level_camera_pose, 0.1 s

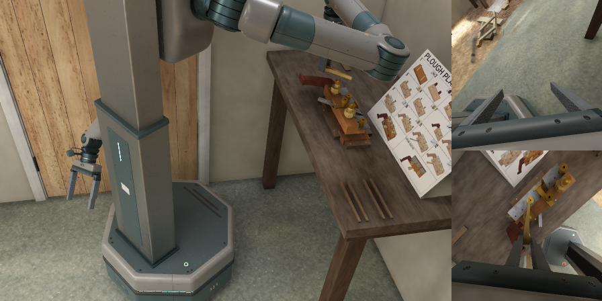R 380 878 1416, 1 100 0, -68 1 -74, 21. L -543 1454 1263, -18 77 -61, -79 26 56, 128. Base. Camera 1845, 2 67 74, 100 -3 0
R595719604501600500432501426021 L364863566482577439421526556128 B500500500

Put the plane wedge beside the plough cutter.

R580721596500600500445500416000
